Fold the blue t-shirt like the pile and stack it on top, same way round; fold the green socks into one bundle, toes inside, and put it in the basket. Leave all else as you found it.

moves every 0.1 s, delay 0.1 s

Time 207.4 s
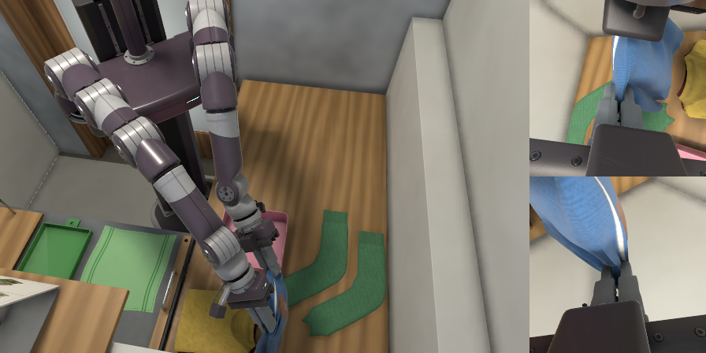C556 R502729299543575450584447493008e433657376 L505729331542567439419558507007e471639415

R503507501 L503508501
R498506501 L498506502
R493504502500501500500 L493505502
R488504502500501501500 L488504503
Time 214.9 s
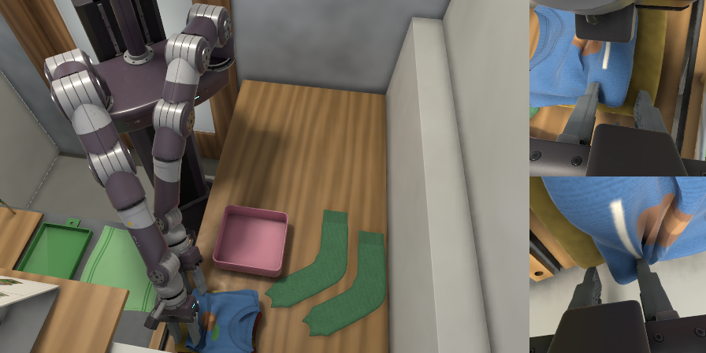C556 R447773302517583447596474491042e413676376 L450774333531571437411545508042e442678412

R499501502500500505493 L500501502501500508493
R499502502500500506500 L500501502501500510500
R498501502500500505500 L499501502501500509500
R498500502500500504500 L498500502500500507500
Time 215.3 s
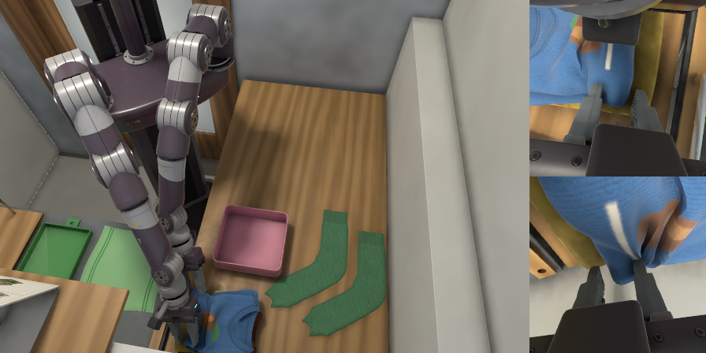C556 R447774302512584447598480491035e414677375 L450775334523575438407535508035e445677412

R497500502501500503500 L497500502500501505500
R496500502500500502500 L497500502500501503500
R495500502500500502500 L496500502500500502500
R494499502500500502500 L494499502500500502500
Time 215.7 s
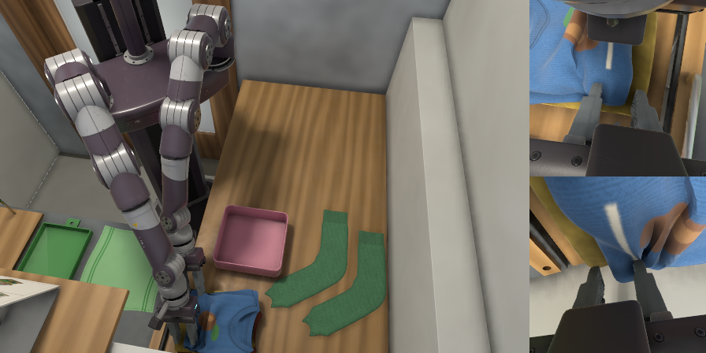C556 R445775302509585448598485491035e415677375 L449775334518576438405529509035e446677413

R493499502 L493499502
R492499502500500501500 L492499502500500501500
R492499502 L492499503
R491499503500501501500 L492499503500500501500
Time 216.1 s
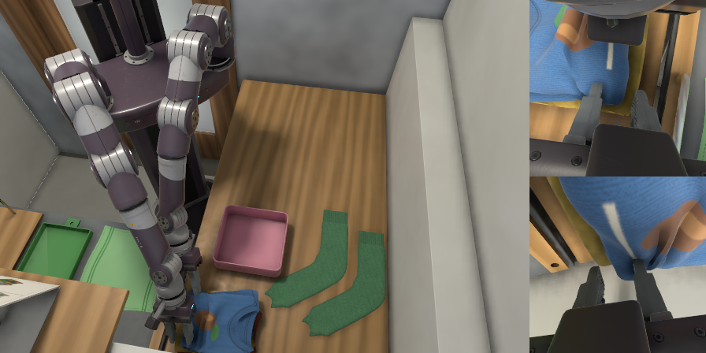C556 R443775302507585448599486492035e414677375 L445775334516577438404527509035e445677413

R492499502 L492499502
R493499502500500501500 L493499502500500501500
R494499502 L494499502
R495499502 L495499502
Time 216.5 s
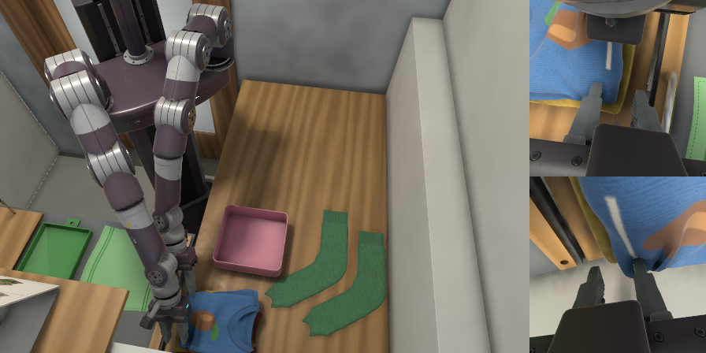C556 R440775302506585448599487491035e412676375 L442775334516577438404526509035e443677413

R497498502
R499496503 L499497503
R500493505 L501493505500500500503
R501489507 L502488507
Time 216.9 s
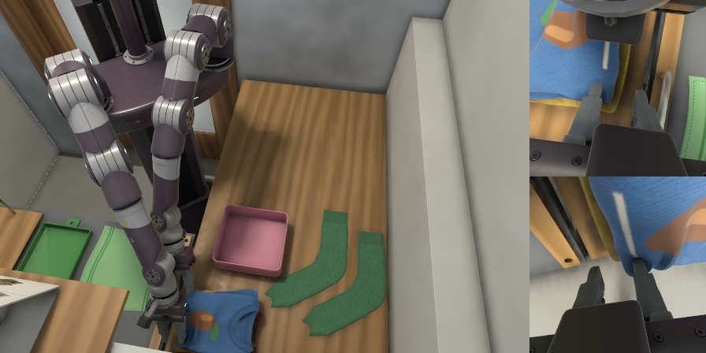C556 R438775303506585448599487491035e411675376 L441775335515577438404526509037e442676413

R501484509500500500505 L502485508500500499500
R502482511500500499500 L502482510
R502482511e500491503 L502482511500500499500e501483507
R502486509 L504487510500498500500
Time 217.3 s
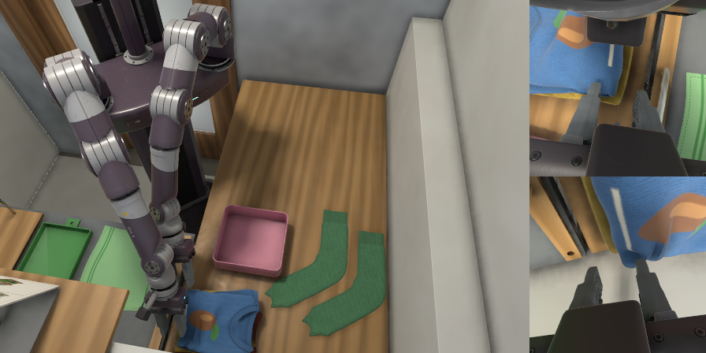C556 R439768306507585448599486491040e411669378 L442768338516577438404527509038e442669414

R503492508501500499500 L506492509501497502500
R503495508503501499500 L508495510502496503500
R504493508503501499500 L509493511502495503500
R505492510503500500500 L510493513502494504500
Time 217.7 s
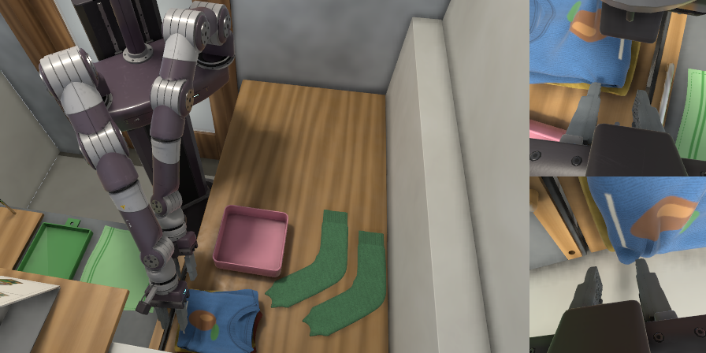C556 R440765309508586450598486490040e411665380 L444765342517578440403524505038e443664417

R505492512503500500500 L511492514502494504500
R506491512504501499500 L513492516502494505500
R506491512504501499500 L514491516503493505500
R506490512504500499500 L514491517503492505500
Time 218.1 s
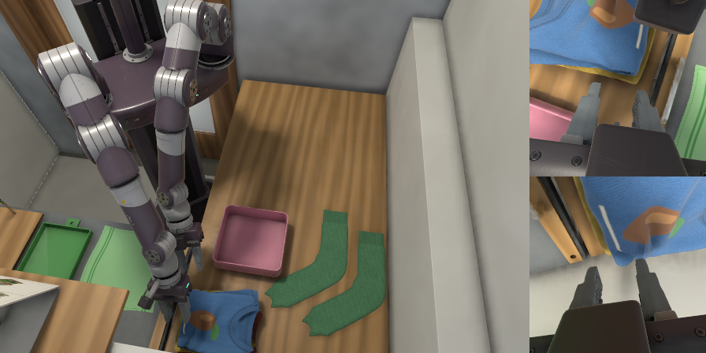C556 R442762313508589454598485488040e413659380 L449762348517581444402518496038e446658419

R506490513505500499500 L514490517503492505500
R506489514505501499500 L515489518503492506500
R506490515505501499500 L515489519503491506500
R507489516505501499500 L516489520503491506500
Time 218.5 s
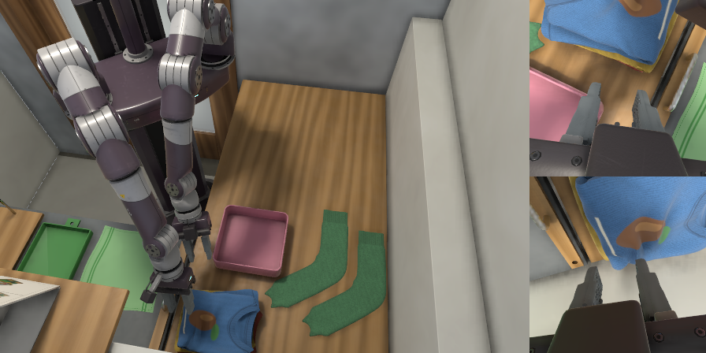C556 R444758318509591460598484486040e415652379 L455758355516585449402510485038e450651421

R507489516505501499500 L516490520504491506500
R507489515505501499500 L516490520504491506500
R507489515505500499500 L516489519503492506500
R507489515506500499500 L516489519503492506500
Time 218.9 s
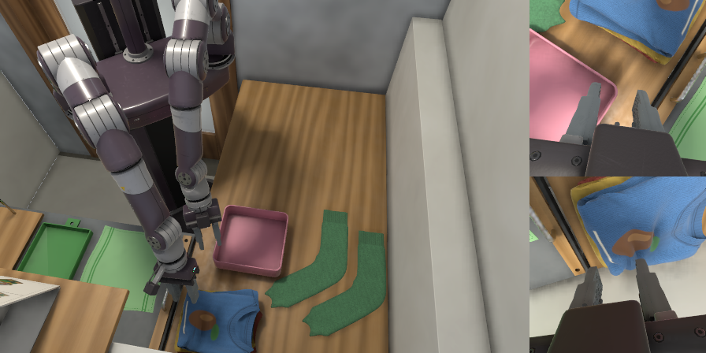C556 R447753324510594466597484484040e417645379 L461754363514588456404502473038e455643423

R507489515505501499500 L515489519504491506500
R507490514505501499500 L514490518504491506500
R506490513505501499500 L514490518503492506500
R506491513505500499500 L514490517503493505500
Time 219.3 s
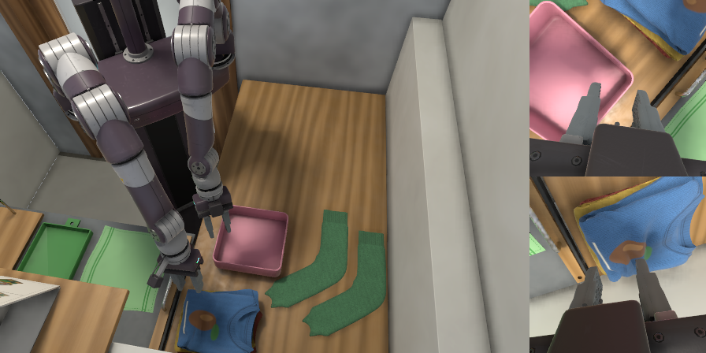C556 R450749330511596473597484482040e419638379 L467749370511592461408495461038e460636426

R506491513504500499500 L513491517503493505500
R505491512504501499500 L512492516503493505500
R505492511504501499500 L511492514502493504500
R505492510504500499500 L510493513502494504500
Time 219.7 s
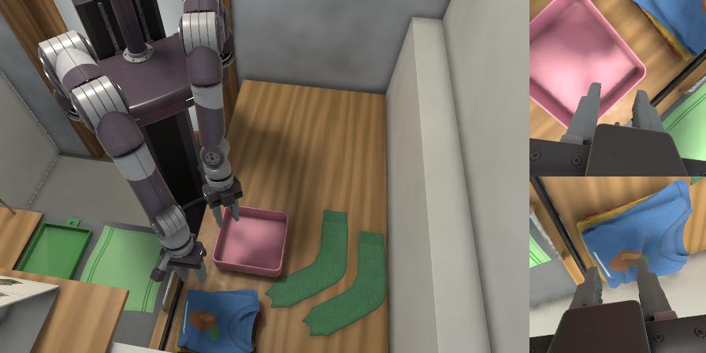C556 R453746335512597479597483480040e420634380 L473746377508594466413490451038e464630428

R504493509503500500500 L509494512502495503500
R503494508502501500500 L508494510502496503500
R502495507502500499500 L506495509502497502500
L503498506501498501500
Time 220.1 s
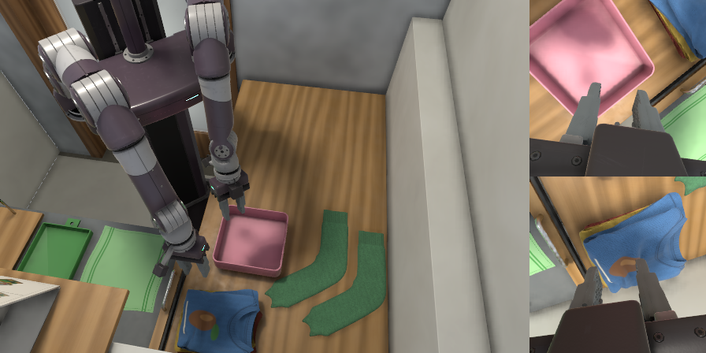C556 R455743338513598483596484479040e421632382 L477743381506595469418487445038e468626429

R500498502501500500500
hold
hold
hold
hold
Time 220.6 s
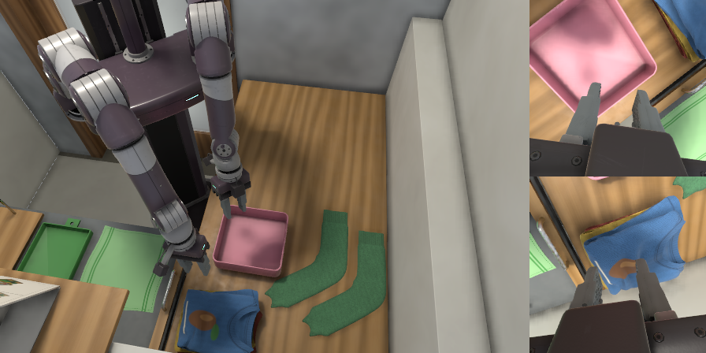C556 R455743339513598484596484479040e421631382 L477743382506595470419487443038e469625429

R499500500
hold
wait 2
B500500504
B499501515
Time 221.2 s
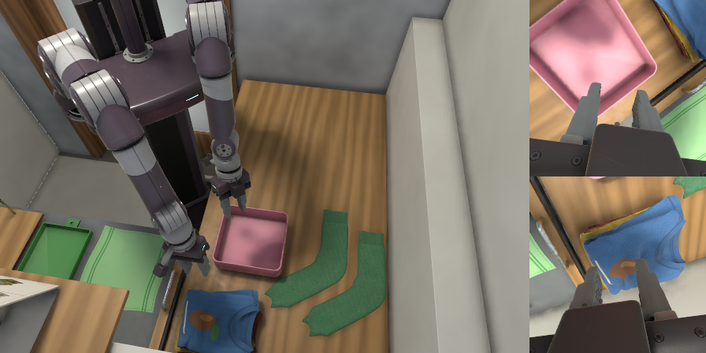C556 R455743338513598484596484479040e421631382 L477743382506595470419487443038e469625429

B498502531
L500499502 B496503546
B495504557
B495505566
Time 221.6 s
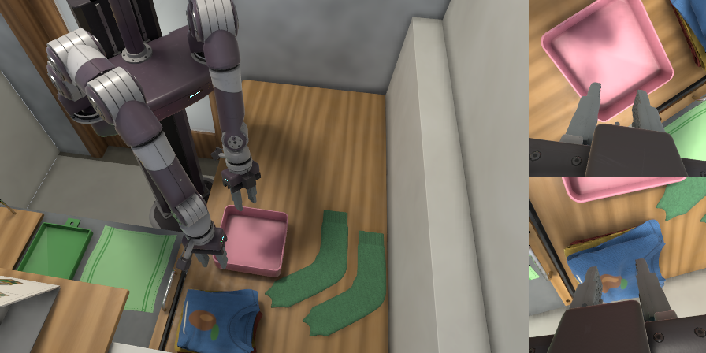C556 R466743343514598485598484487040e428631384 L484743388508595470424487437038e472625435

B495505570
B494505569
B495505564
B496504556
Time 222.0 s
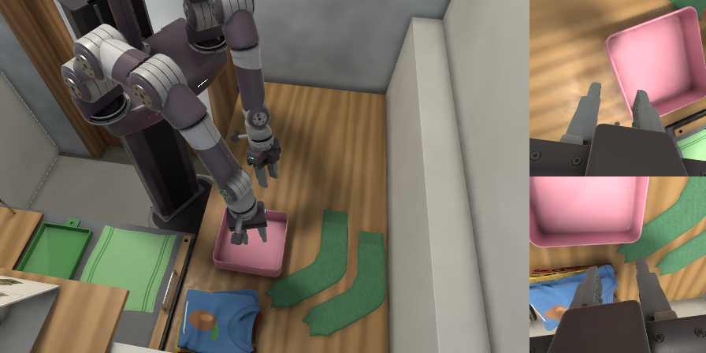C556 R494743363517598489598484509040e446631392 L502743411515595473440487421038e479625451

B497503543
B498502528
B500501513
B506500507
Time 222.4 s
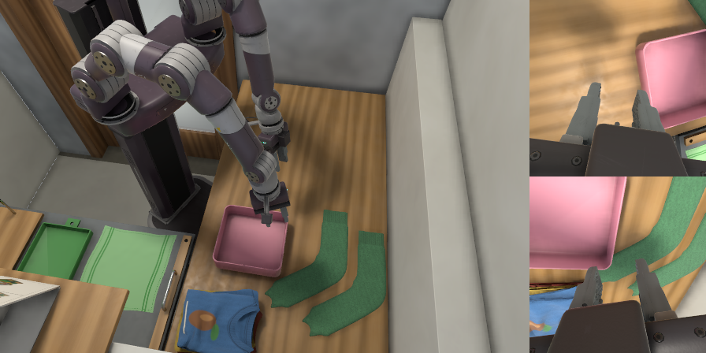C556 R506743374518598491597484520040e457631400 L509743423518595474449487415038e482625462

B518499510
B531498518
B542497526
B549497531
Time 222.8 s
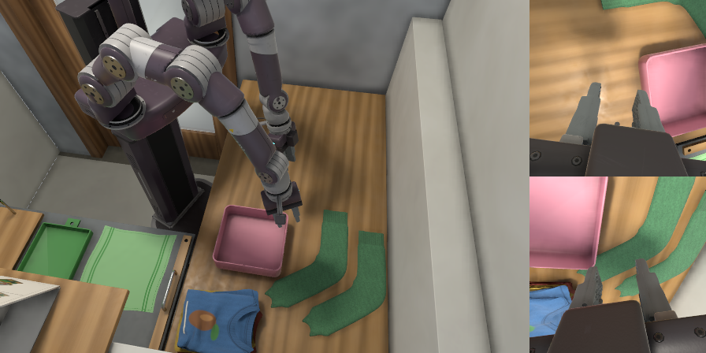C556 R517742373519598491596483524040e465632397 L517742422519595475453487413038e488625460

B553497533
B553497533
B549497531
B541498526
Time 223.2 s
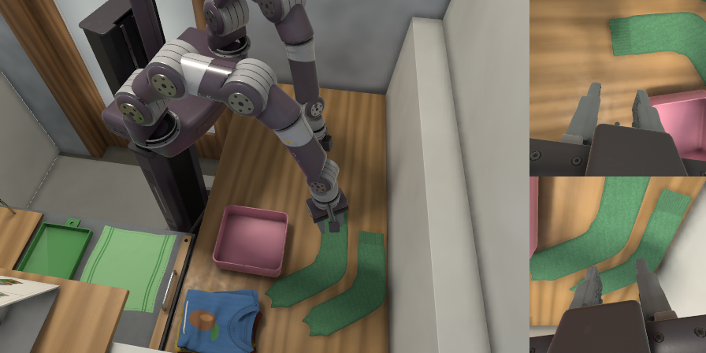C556 R546743370519598494593484533040e491632389 L542743419521595478461487409038e507625455

B533498520
B520498513
B507499505
hold
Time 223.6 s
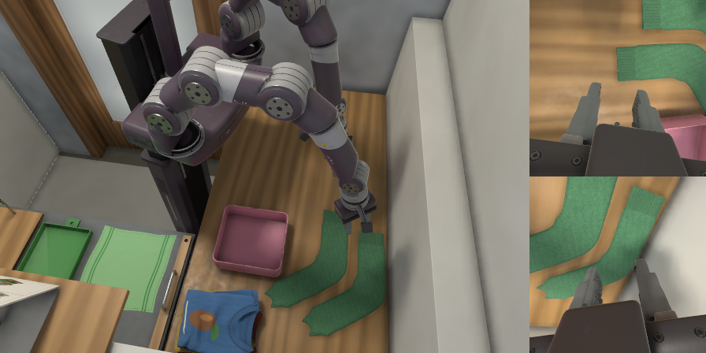C556 R561743370519598495591484538040e507631386 L554743418522595479466487407038e519625453

hold
L499500501
hold
hold
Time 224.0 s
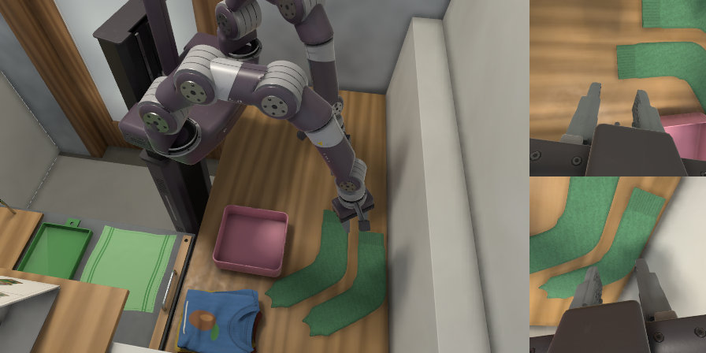C556 R560743371520598494591484538040e507631386 L553743419522595478466487407038e519625452

hold
hold
hold
hold
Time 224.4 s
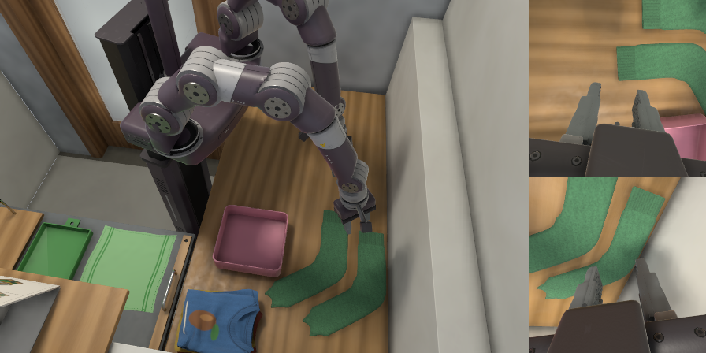C556 R560743370520598494591484538040e507631386 L553743418522595478466487407038e519625452

R500500500 L500501501
R500505500e501507500 L500505501e501506499
R499513501e500514500 L499512500e501513500
R499520501e501521500 L499520501e500521500
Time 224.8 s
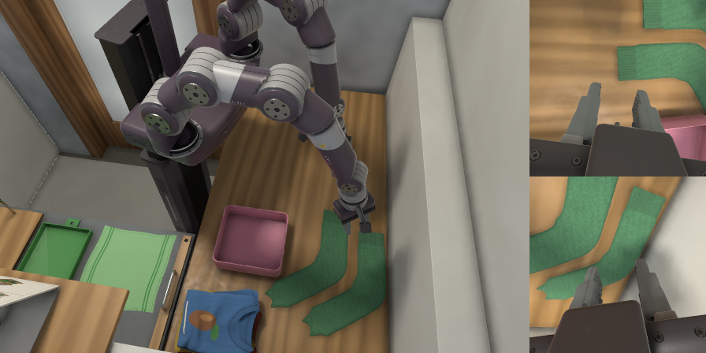C556 R560745370520598494591484538040e507632386 L554745419522595478466487407038e520626452

R499524501e502525499 L499525501e501527500
R499525500e501526499 L499526501e501527500
R499523500e500525500 L499523500e500524500
R499522501e500524500 L499522501e500523500
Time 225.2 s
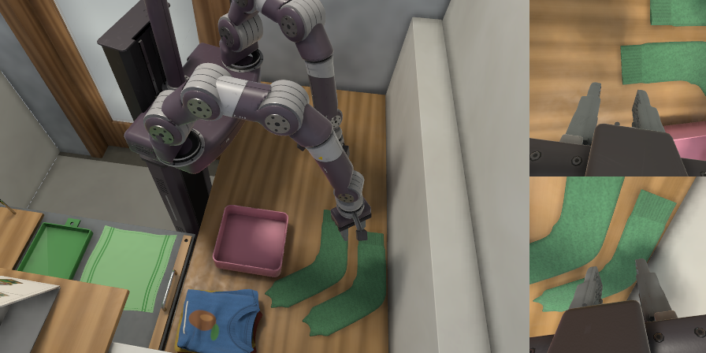C556 R560756370520598494591484538040e508642386 L553756419522595478466487407038e520636452

R499522501e501524500 L499522501e501523500
R499521501e501523500 L499521501e501522499
R500517500e500520500 L499517501e501518499
R500509500e498514501 L499509500e500511500
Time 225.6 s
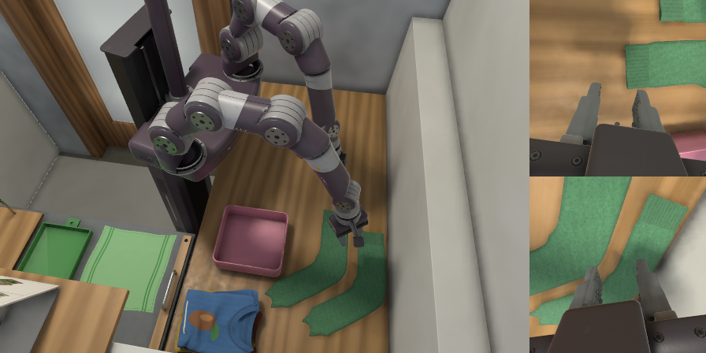C556 R560765370520598494591484538040e508652386 L553765419522595478466487407038e520646452

Re498506500 L499502500
hold
hold
hold
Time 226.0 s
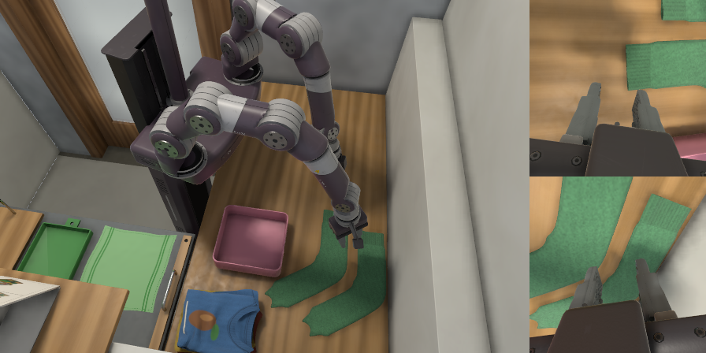C556 R560766370520598494591484538040e507655386 L553766418522595478466487407038e519648452

R499500501
R499500499 L500500499
R499499495 L502500496
R500499490499500501500 L505500492501499500500
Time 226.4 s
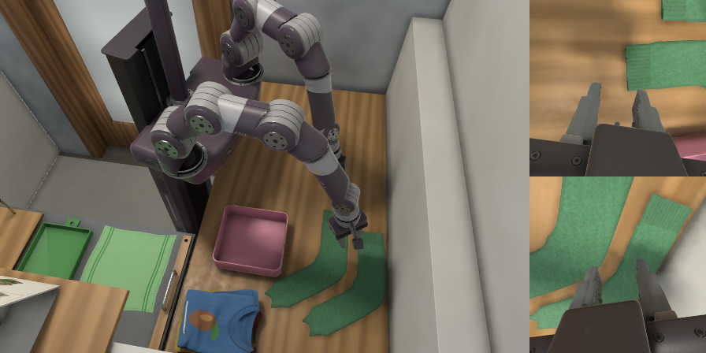C556 R560767370520598494591484538040e507655386 L554767418522595478466487407038e520649452

R500500485 L508500487501498499500
R501501481498500501500 L511500482501497499500
R501501478498499502500 L513501479501497499500
R502501477498499502497 L513502479501498499500
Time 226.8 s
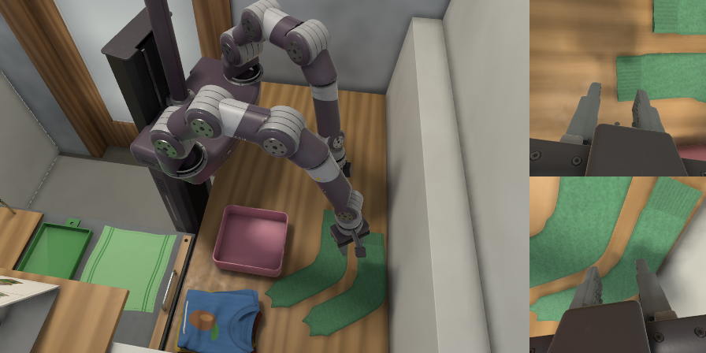C556 R561767363518598493591486539040e507657383 L558767412523595481469489406038e524648445

R501502480498499501497 L514501480501498498500
R501502482498500501500 L514501482501498498500
R501503482498500502500 L515501480501497498500e501514492
R503504479497499502500 L519502476501497498500e500519493
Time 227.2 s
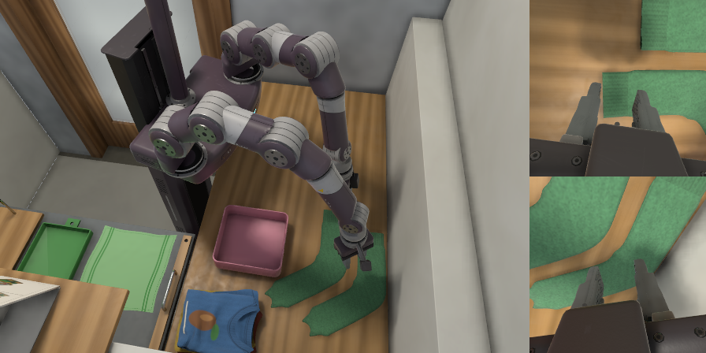C556 R562768354515598491591489540037e508660378 L563769404526595484472492404038e528650437

R503507477497499502500 L518505476502497500500
R505505477497499502500 L519504475502496499500
R504509479497500502500 L518507478502496498500
R504508482497500502500 L518508480501497498500
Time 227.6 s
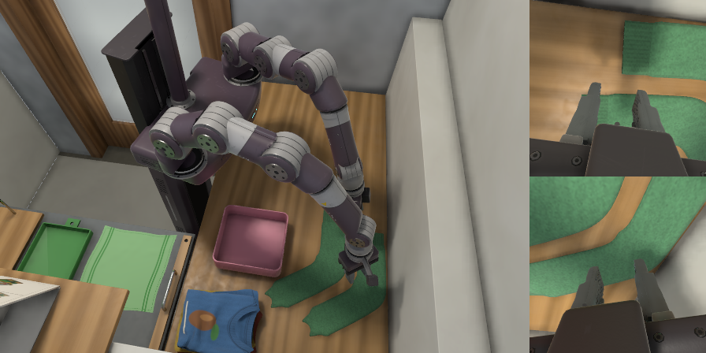C556 R564772344512598488591494541037e509667374 L571772394527596489477496403038e528660433

R504509485497499502500 L517508483501497498497
R504511487 L516511485501497498497
R504513489498499501500 L514513488501497498500
R504513492498500501500 L511513491501498499500
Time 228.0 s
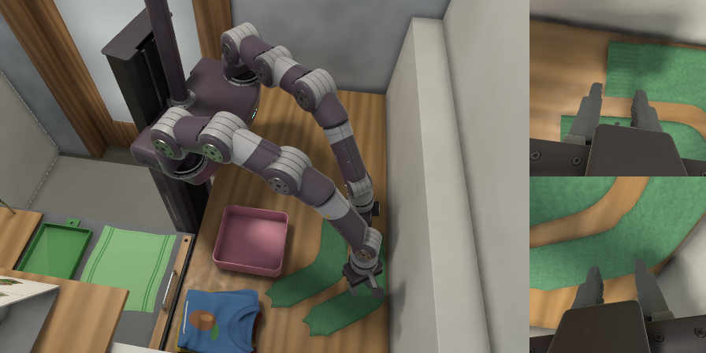C556 R566777337510598485590498543037e511676371 L578777386529595493482499402035e529672430

R503511495498500501500 L508510493500498499500
R502508497 L506507495
R501504499 L504504498500499499500
hold
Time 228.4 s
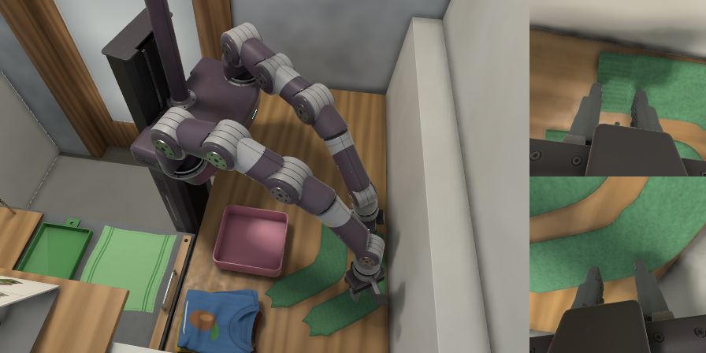C556 R567781334508598483590500543037e512684370 L582782383530595495484500401035e530683429

R499499501
hold
L499499501
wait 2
R500499502
hold
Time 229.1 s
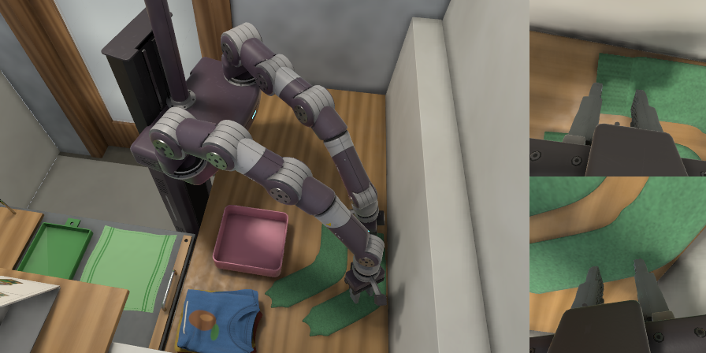C556 R567782334508598483590500543037e512684370 L582782383530595496485500401035e530685429

hold
hold
R499500501 L500500501
R499502501 L500502501
R499504501 L500505501
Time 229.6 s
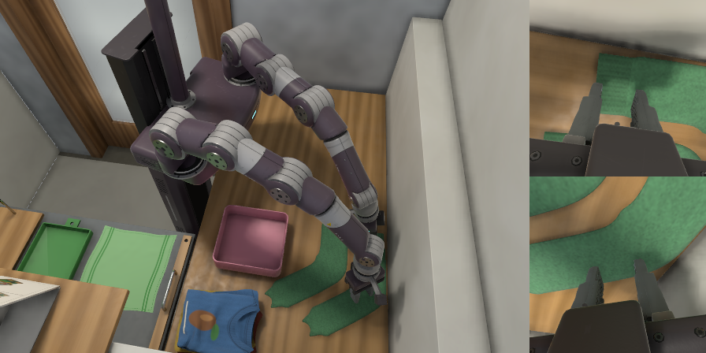C556 R567782334508598483590500543037e512685370 L582782383530595496485500401035e530685429

R499506501 L500507501
R499508501 L500507501
R499508501 L500508501
R499508501 L500507500
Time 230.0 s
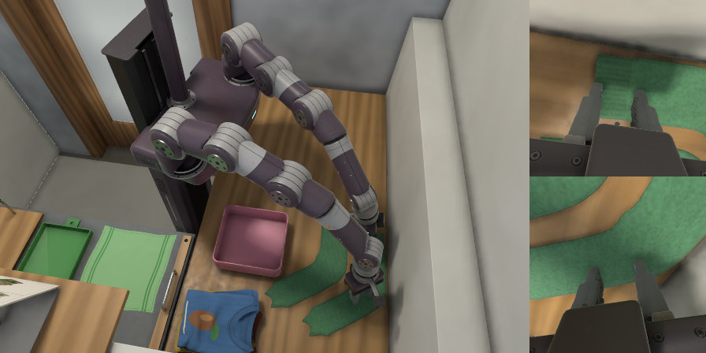C556 R567785334508598483590500543037e512688370 L582785383530595496485500401035e530689429

R499507501 L500506501
R499506501 L500505501
R500503501 L500503501
hold
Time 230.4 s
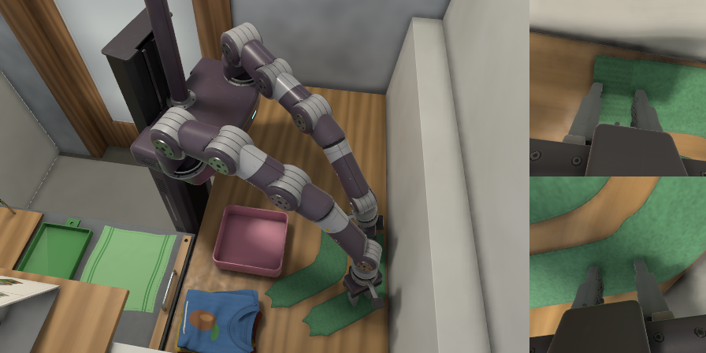C556 R567789334508598483590500543037e512692370 L583788382530595496485500401035e529694430

hold
hold
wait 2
L499498502
hold
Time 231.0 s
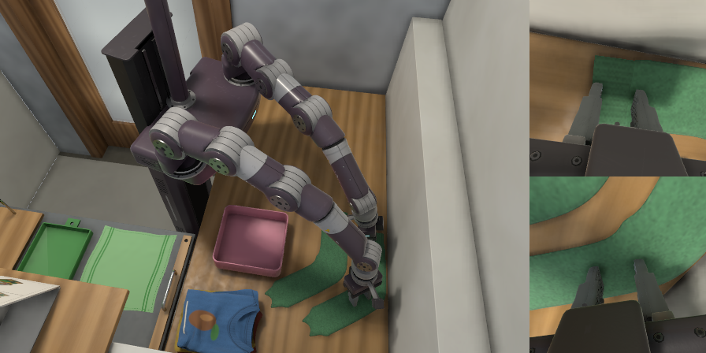C556 R568789334508598483590500543037e512692370 L583789382530595496485500401035e529694430

hold
hold
R499500502 L499500502
R499501501 L499501502
R499500501
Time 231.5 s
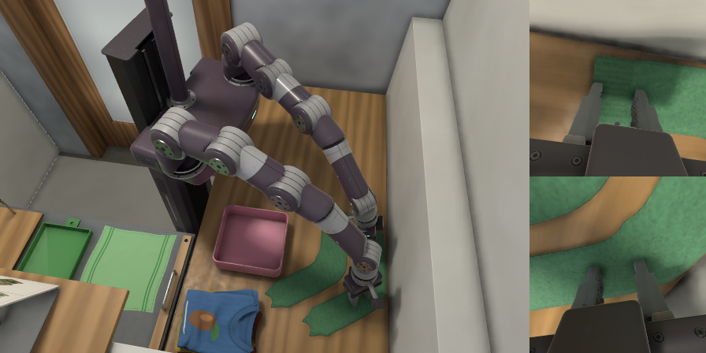C556 R567790334508598483590500543037e512692370 L583789382530595496485500401035e529694430

R499499501499500500497
R499499502499500500496
hold
hold
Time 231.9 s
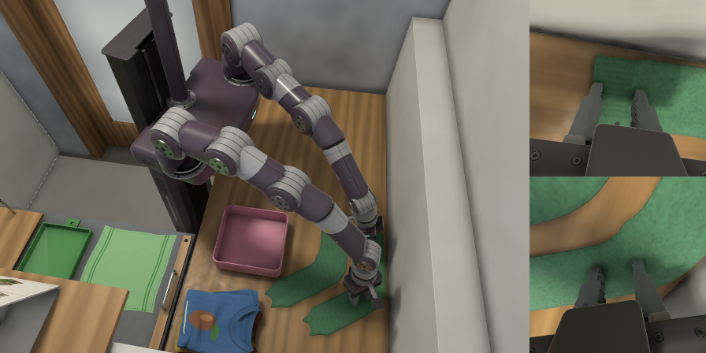C556 R568790334508598482590500543033e512693370 L583789382530595496485500401035e529695430

hold
R499500501 L500500501
R499501501500500500503 L499501501
L499501502
hold
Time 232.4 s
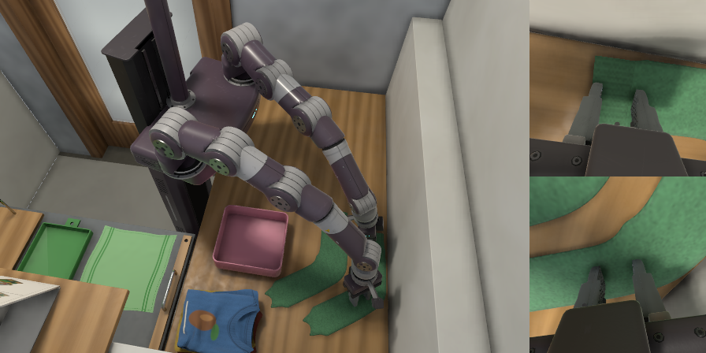C556 R568790334508598482590500543035e512693370 L583790382530595496485500401035e529696430

hold
hold
hold
L499500502
R498501501 L499501502
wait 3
R499501502 L499501501
R500501502500500500495 L499501500500500500496
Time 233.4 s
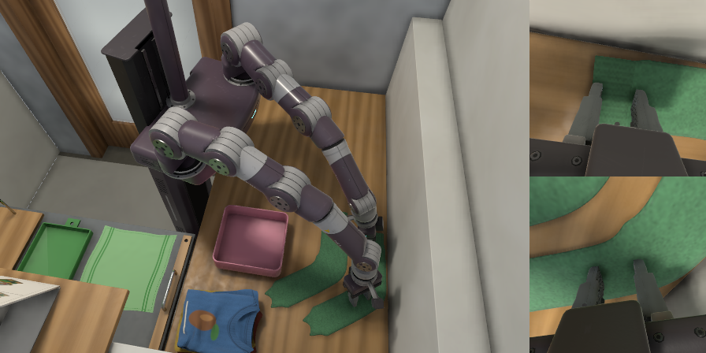C556 R568790334508598482590500543036e512694370 L583790382530595496485500401035e529696430

R501501502 L499500499
R501501502500500500494 L499500499500500500495
R501501503 L499501499
R501501503500500500495 L498500499499500500494
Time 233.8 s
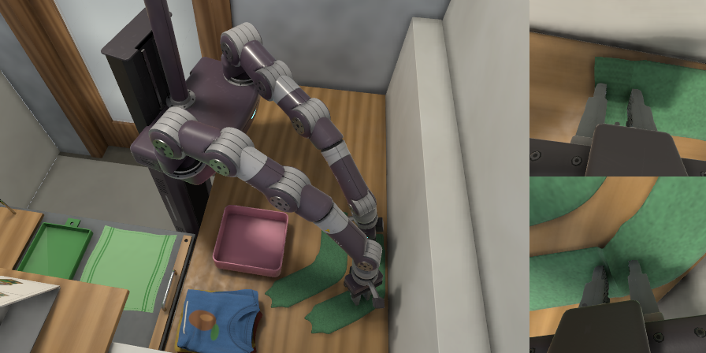C556 R568790334508598483590500543026e512694371 L583790382530595496485501401026e529698430

R502501502 L498500498
R501501502500500500495 L499501499500500500495
R501501502 L499500499
R501501502500500500494 L499500499500500500495
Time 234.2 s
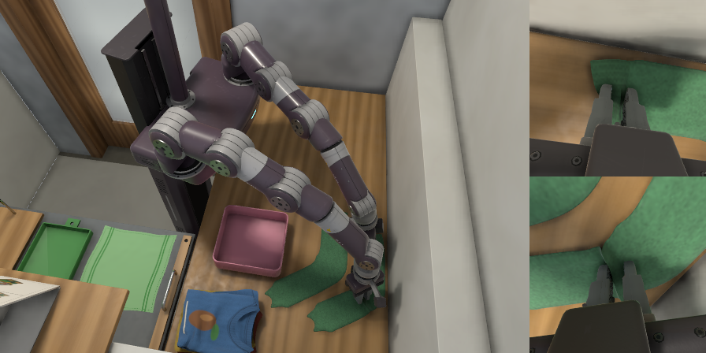C556 R569790335508598483590500543016e512695371 L583790380530595496485501401015e528699430

R501501502 L499500499
R501501502500500500497 L499500499499500500497
R501501502 L499500499
R500501502500500500503 L499500500500500500497
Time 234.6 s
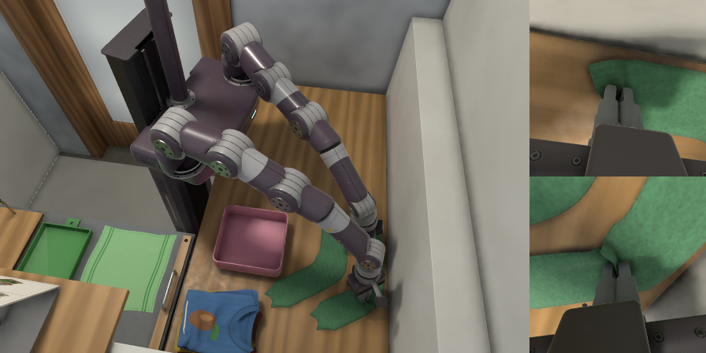C556 R570790335508598483590500543005e513697371 L582790379530595496485500401006e528701430

R500501502
L499500501500500500504
hold
R499501501500500500495 L499500502500500500495
